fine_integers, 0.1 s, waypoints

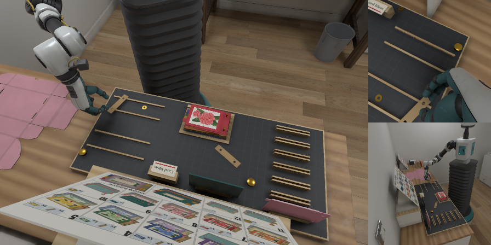R 351 -323 86, -24 57 -79, 73 -43 -53, 20, tips 15 29 125, 24 64 125, 6 64 126, -10 40 66, -21 39 60. Base. Camera 915 -209 725, -51 16 -85, 33 94 -3
35148,-32310,8589,-22160,-11134,-519,1958,1523,2935,12452,2373,6364,12514,634,6422,12568,-1001,4040,6575,-2142,3879,5957,0,0,0

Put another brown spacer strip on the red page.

34487,-31441,8085,-21223,-16075,-493,1959,1538,2929,12450,2371,6371,12513,632,6429,12565,-1013,4033,6565,-2112,3882,5973,-3,-3,-8
